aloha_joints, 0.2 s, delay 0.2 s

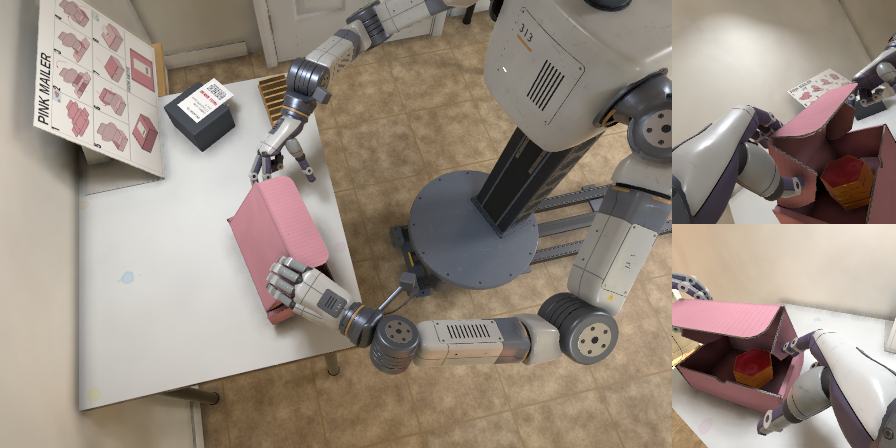R joints 27 37 -27 109 47 -51 50, 597 -120 912, 16 68 -72, 98 -5 18, 95, tips 15 -9 124, 24 99 126, 6 103 126, -10 40 66, -22 39 59. L joints 50 34 -43 77 118 -41 -58, 674 83 958, 27 -67 -70, -40 58 -71, 56, tips 16 -12 125, 21 -83 126, 4 -82 125, -13 -82 121, -28 -84 109. Torso joints 646. Camera 717 344 1761, -18 -36 -92, -87 49 -2
[0.869, 0.586, -0.744, 1.339, 2.059, -0.721, -1.011, 0.58, 0.016, -0.012, 0.125, 0.021, -0.083, 0.126, 0.004, -0.082, 0.125, -0.013, -0.082, 0.121, -0.028, -0.084, 0.109, 0.478, 0.643, -0.468, 1.909, 0.826, -0.891, 0.873, 0.99, 0.015, -0.009, 0.124, 0.024, 0.099, 0.126, 0.006, 0.103, 0.126, -0.010, 0.040, 0.066, -0.022, 0.039, 0.059, 0.646]

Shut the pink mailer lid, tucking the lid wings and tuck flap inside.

[0.755, 0.537, -0.631, 1.298, 2.144, -0.842, -1.310, 0.40, 0.016, -0.021, 0.124, 0.021, -0.078, 0.126, 0.004, -0.079, 0.125, -0.013, -0.077, 0.121, -0.028, -0.079, 0.109, 0.429, 0.644, -0.475, 1.889, 0.817, -0.834, 0.845, 1.00, 0.015, -0.008, 0.125, 0.025, 0.107, 0.123, 0.006, 0.103, 0.126, -0.010, 0.041, 0.066, -0.021, 0.039, 0.059, 0.646]
